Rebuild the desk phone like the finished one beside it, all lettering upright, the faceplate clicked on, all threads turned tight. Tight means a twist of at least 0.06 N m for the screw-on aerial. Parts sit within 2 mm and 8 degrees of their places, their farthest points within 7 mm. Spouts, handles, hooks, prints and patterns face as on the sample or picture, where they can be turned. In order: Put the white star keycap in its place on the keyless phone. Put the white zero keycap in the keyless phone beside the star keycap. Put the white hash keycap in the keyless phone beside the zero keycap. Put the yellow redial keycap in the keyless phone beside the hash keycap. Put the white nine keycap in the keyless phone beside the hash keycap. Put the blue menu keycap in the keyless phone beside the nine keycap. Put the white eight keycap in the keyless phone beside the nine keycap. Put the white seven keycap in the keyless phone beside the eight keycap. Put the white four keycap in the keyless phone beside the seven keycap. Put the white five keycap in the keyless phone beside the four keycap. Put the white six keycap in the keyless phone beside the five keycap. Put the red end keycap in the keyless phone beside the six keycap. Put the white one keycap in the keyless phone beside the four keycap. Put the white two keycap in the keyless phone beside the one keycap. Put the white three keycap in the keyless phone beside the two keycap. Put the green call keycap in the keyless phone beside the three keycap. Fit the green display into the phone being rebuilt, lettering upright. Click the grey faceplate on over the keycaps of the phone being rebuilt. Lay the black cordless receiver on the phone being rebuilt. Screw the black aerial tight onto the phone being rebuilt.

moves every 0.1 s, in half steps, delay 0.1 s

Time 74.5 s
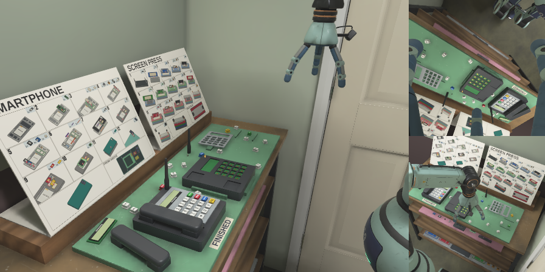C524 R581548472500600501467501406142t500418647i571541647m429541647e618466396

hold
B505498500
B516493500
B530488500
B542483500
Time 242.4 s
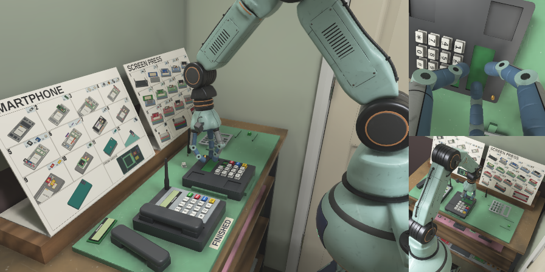C524 R504610465512598485424519562024t500480646i518510647m483509646e550488443

R429502534516452518500
R439502529514460515500
R459502521509472511500
R477502513505484506500
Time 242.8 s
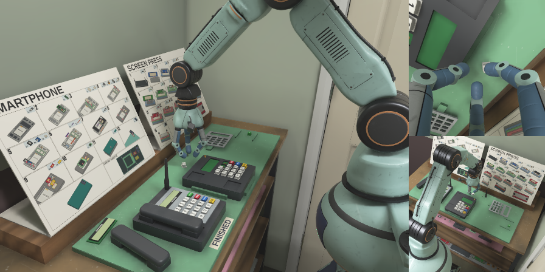C524 R489610472503600498406503534024t500480646i517510647m483510646e546492443

R489500505
R497500501502500501500
hold
hold
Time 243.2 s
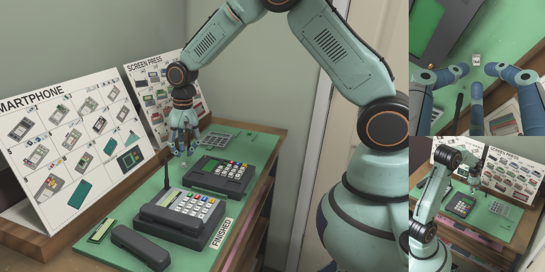C524 R486610474500600501404500527024t500480646i517510647m483510646e545493444

hold
R500512500500498500500
R501526498
R501536498500496500500
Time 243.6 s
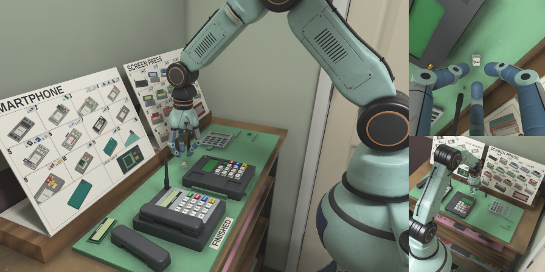C524 R486611474500600501404499527024t500480646i517510647m483510646e545493444

R500538500
R502534501
R500524500
R500512500
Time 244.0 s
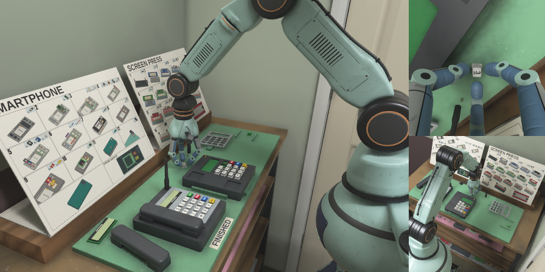C524 R486619474500600501403500525024t500480646i517510647m483510646e541497445

hold
hold
hold
Rt500504500i495497500m504498500
hold
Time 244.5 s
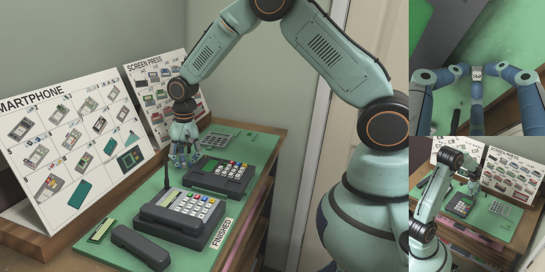C524 R486621474500600501403499525024t500480646i517510647m483510646e541498446

Rt500504500m504497500
Rt500504500i495497500m504497500
Rt500504500i495497500m504497500
Rt500501500i498499499m502499499
